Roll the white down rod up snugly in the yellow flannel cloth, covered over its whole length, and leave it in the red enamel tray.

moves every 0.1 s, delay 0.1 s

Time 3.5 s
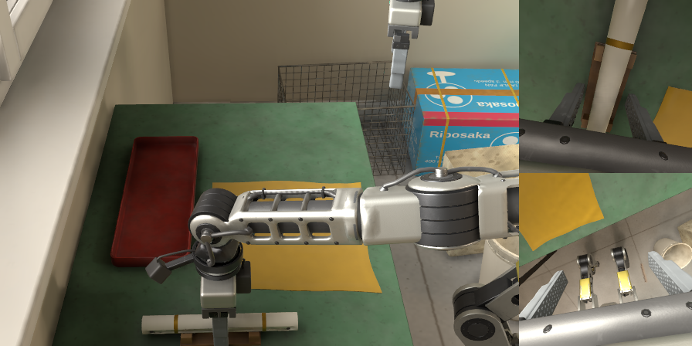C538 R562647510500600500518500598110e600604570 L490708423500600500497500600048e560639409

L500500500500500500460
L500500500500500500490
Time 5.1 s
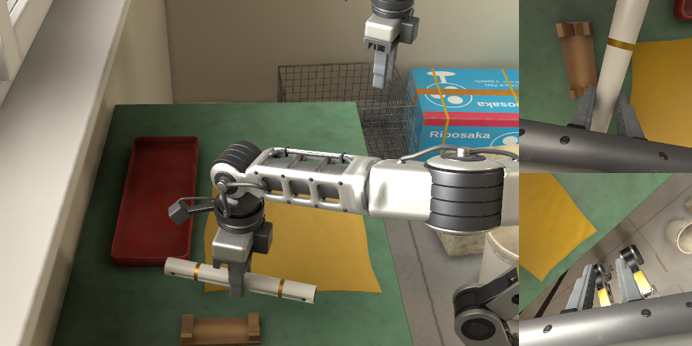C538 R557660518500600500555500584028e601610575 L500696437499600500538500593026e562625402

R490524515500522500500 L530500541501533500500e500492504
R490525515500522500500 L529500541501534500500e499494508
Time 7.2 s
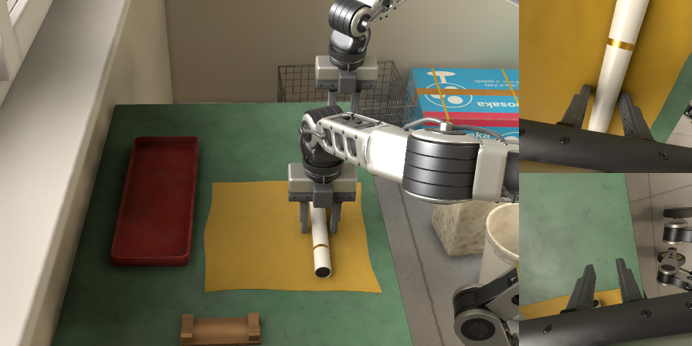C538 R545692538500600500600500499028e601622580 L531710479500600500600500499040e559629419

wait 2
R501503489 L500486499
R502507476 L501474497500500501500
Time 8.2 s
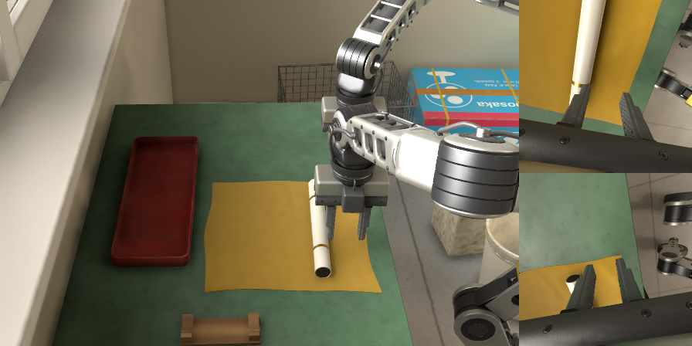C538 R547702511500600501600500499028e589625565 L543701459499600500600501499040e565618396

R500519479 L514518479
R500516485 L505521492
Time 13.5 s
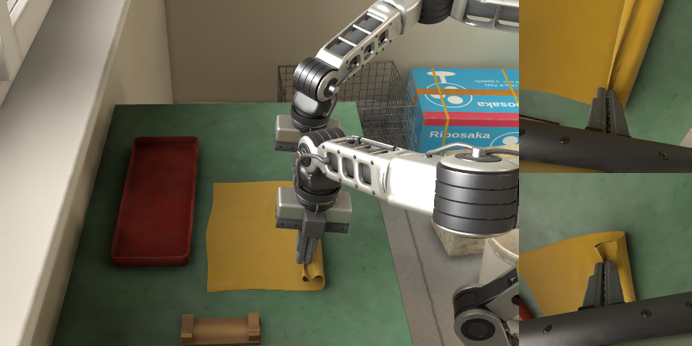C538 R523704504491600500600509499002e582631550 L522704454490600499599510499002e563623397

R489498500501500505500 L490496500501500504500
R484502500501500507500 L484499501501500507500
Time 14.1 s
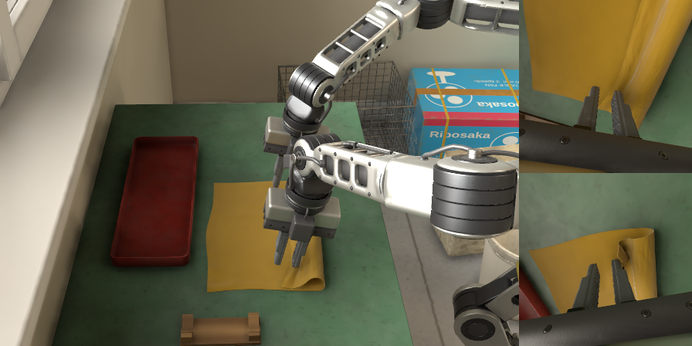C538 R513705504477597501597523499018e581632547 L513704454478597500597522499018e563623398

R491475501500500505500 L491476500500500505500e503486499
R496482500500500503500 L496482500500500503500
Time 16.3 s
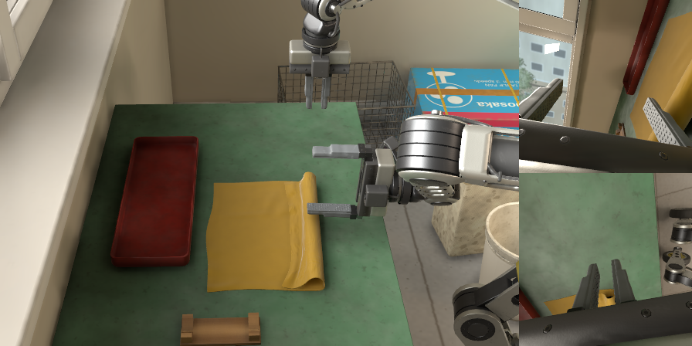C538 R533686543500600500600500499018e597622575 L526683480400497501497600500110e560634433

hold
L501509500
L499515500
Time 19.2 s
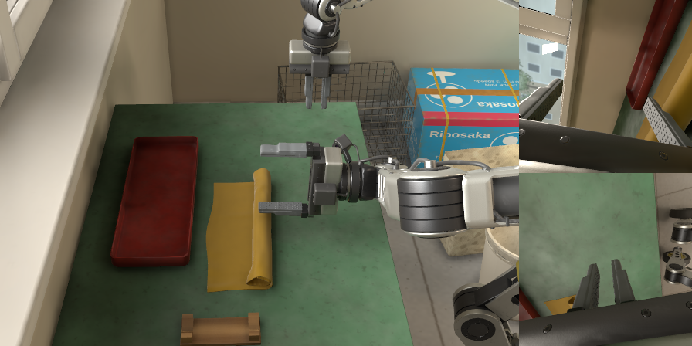C538 R533686543500600500600500499018e596622575 L504684480400497501497600500110e559645420

L488513501
L476505501
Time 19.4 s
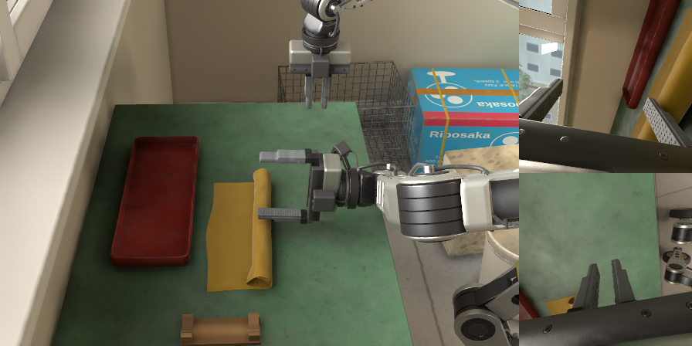C538 R533686543500600500600500499018e596622575 L502687480400497501497600500110e560647421

L468501500
L464499500e500498505
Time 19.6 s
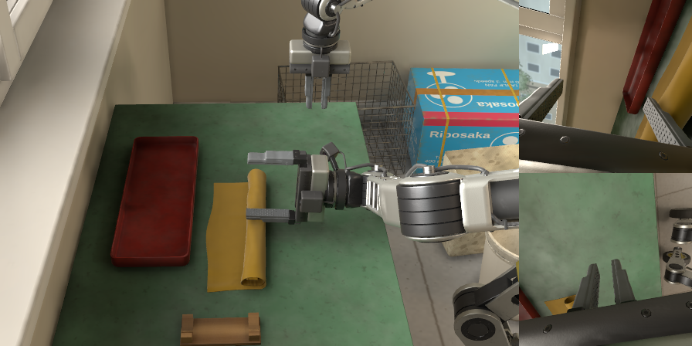C538 R533686543500600500600500499018e596622575 L495686480400496501496600500110e560647421

L463500500e500499508
L463501500e501501509
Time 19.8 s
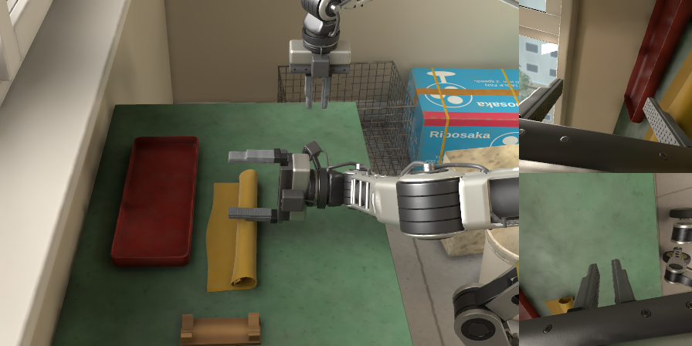C538 R533686543500600500600500499018e596622575 L487686480400497501497600500110e560647423

L463501500e501505512
L463502500e502507515
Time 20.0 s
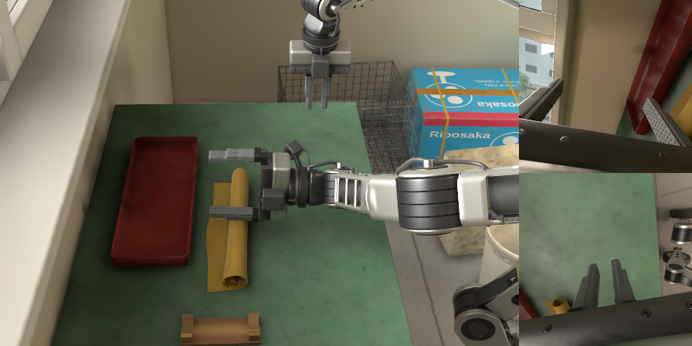C538 R533686543499600500600501499018e596622575 L479685480400497501497600500109e560648425

L463503500
L465502500
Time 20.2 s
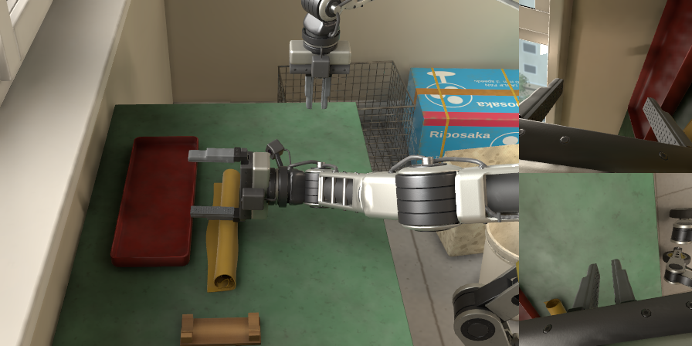C538 R533686543500600500600500499018e596622575 L471685480400497501497600500110e561649429

L469502500
L476501500
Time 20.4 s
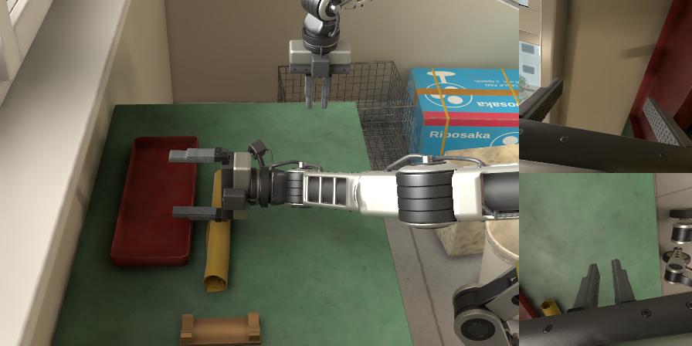C538 R533686543500600500600500499018e596622575 L464685481400497501497600500110e562652434

L487497500
L496492500
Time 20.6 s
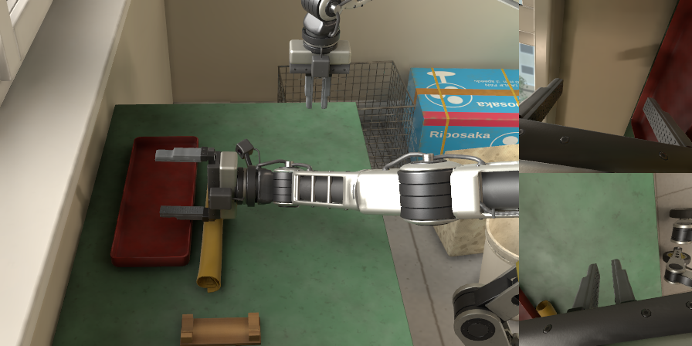C538 R533686543500600500600500499018e596622575 L461685481400498501498600500110e563653436

L499490499500500501500
L500490499
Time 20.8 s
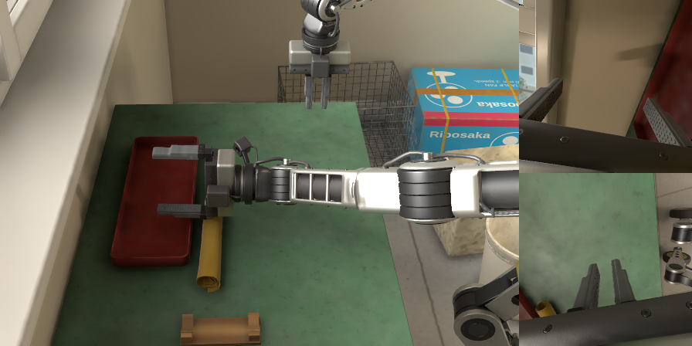C538 R533686543500600500600500499018e596622575 L461683480400497501497600500110e562652435

hold
L500498500
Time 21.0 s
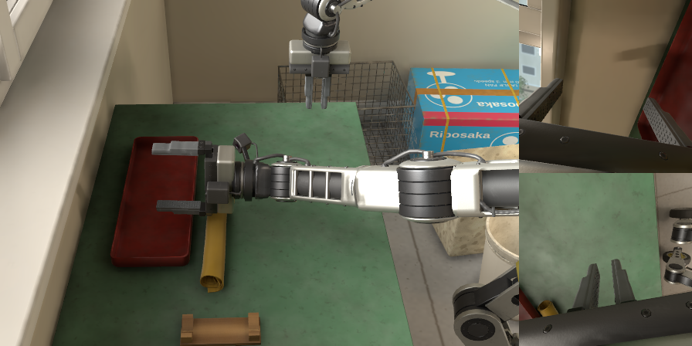C538 R533686543500600500600500499018e596622575 L461681480400497501497600500110e562651435

hold
hold
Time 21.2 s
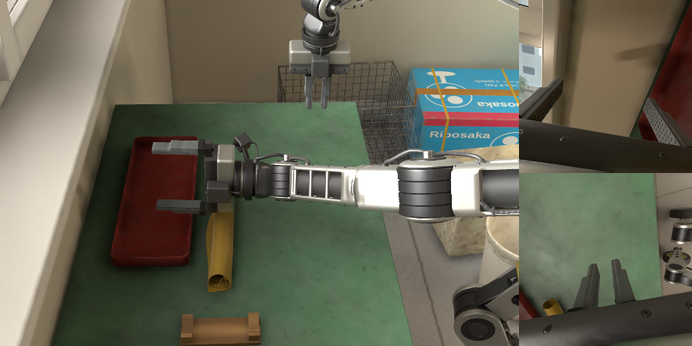C538 R533686543500600500600500499018e596622575 L461681480400497501497600500110e562651435

hold
L513501500
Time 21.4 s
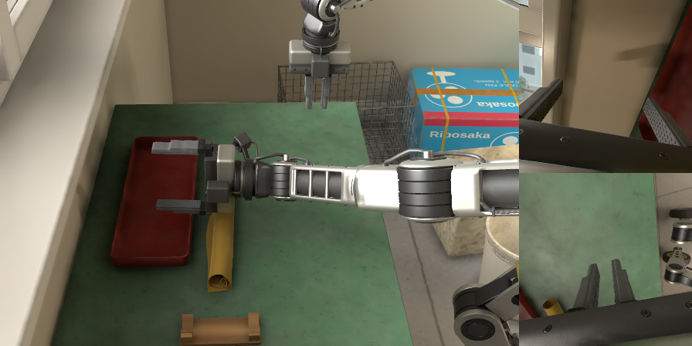C538 R533686543500600500600500499018e596622575 L461681480400497501497600500110e562651435

L526502500e494489482
L536502500e495486478
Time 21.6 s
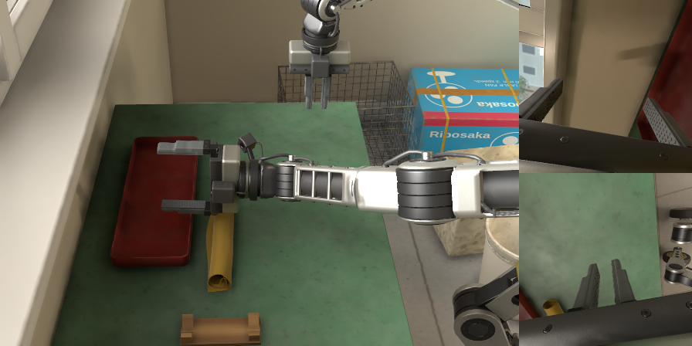C538 R533686543500600500600500499018e596622575 L466682480400497501497600500110e561649430

L541503500e496489480
L543503500e497493484
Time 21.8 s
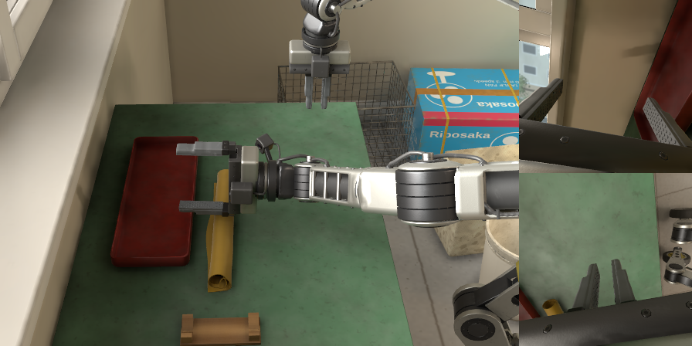C538 R533686543500600500600500499018e596622575 L475682480400497501497600500110e560646426

L540504500e499496486
L527509500e500502495
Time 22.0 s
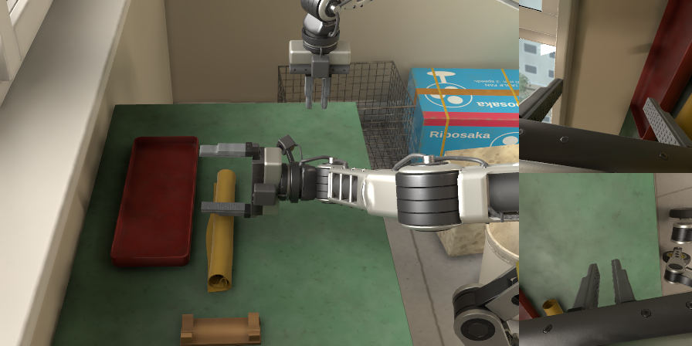C538 R533686543500600500600500499018e596622575 L484683480400497501497600500110e560645423

L511514500
L491511501
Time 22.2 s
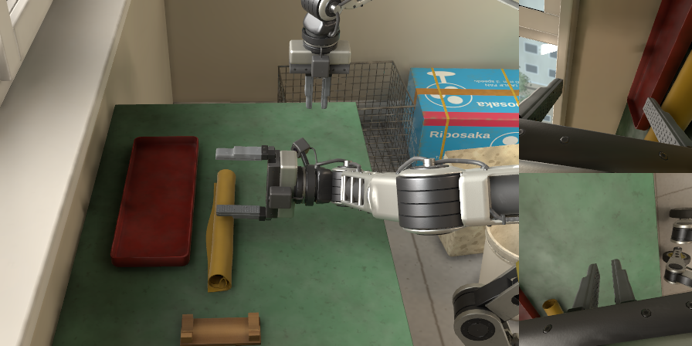C538 R533686543500600500600500499018e596622575 L487686480400497501497600500110e560647423

L475503500
L472500500
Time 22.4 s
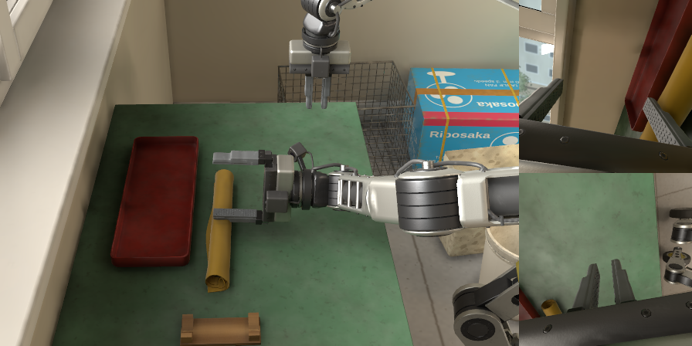C538 R533686543500600500600500499018e596622575 L482686480400496501496600500109e560648425

L476499500
L486497500
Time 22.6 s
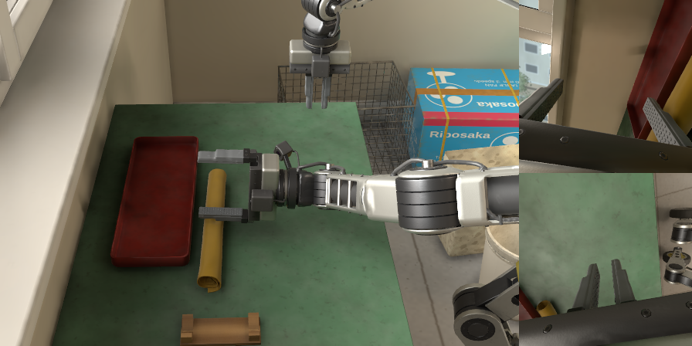C538 R533686543500600500600500499018e596622575 L476685480400496501496600500110e560649426

L495493500
L499490500
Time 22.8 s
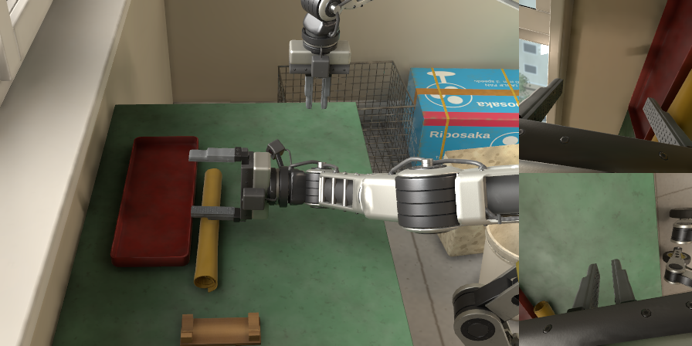C538 R533686543500600500600500499018e596622575 L475684480400497501497600500110e560648426

L500490501
L500495500
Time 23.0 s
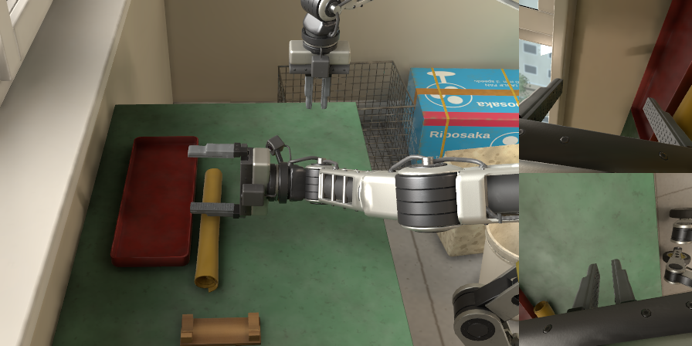C538 R533686543500600500600500499018e596622575 L475682480400497501497600500110e560647426

hold
hold
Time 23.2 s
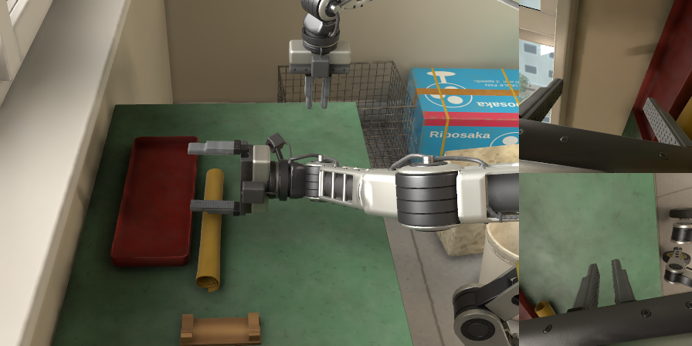C538 R533686543500600500600500499018e596622575 L475682480400497501497600500110e560646425

hold
hold
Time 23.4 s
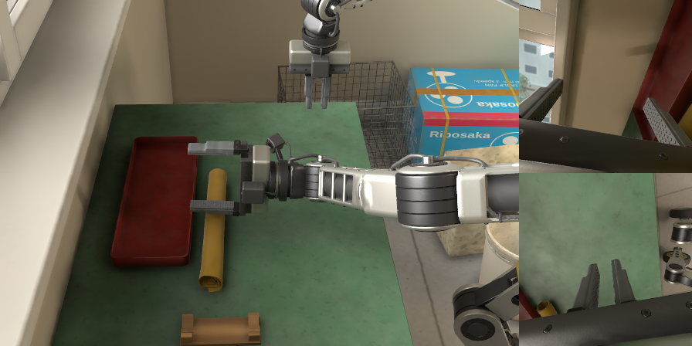C538 R533686543500600500600500499018e596622575 L475682480400497501497600500110e560646425

hold
hold
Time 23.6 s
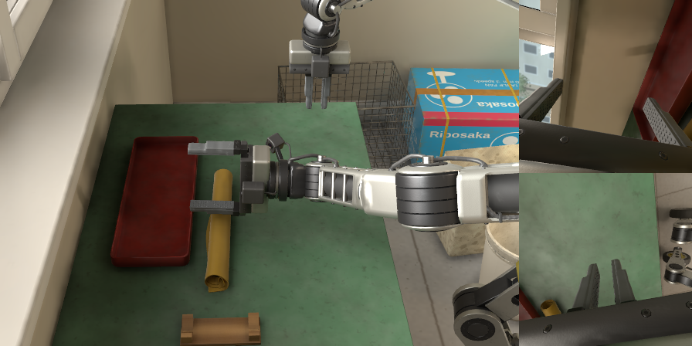C538 R533686543500600500600500499018e596622575 L475682480400497501497600500110e560646425

hold
L507499495500500493460e498486489
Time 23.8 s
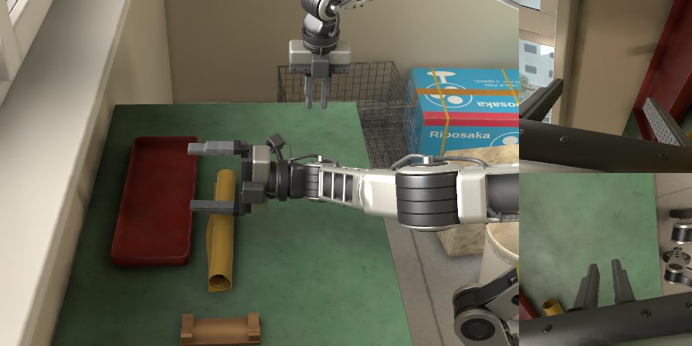C538 R533686543500600500600500499018e596622575 L475682480400497501497600500110e560646425

L515499489500500485460e497475476
L523497483500500479460e498469466
